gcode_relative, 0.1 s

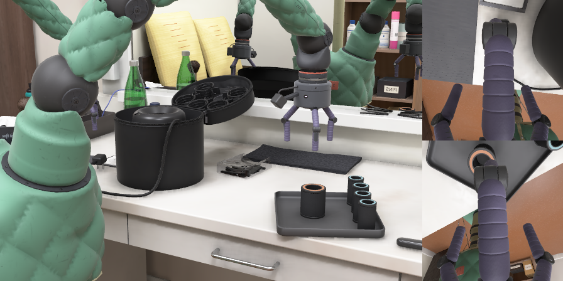R 516 -472 190, 0 0 -100, 0 -100 0, 102. L 571 246 145, 12 2 -99, 60 -80 6, 101. Camera -770 -928 551, 84 47 -25, 49 -87 -1

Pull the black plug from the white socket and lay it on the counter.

T2 G91 G1 X0.2 Y0.1 Z0.4
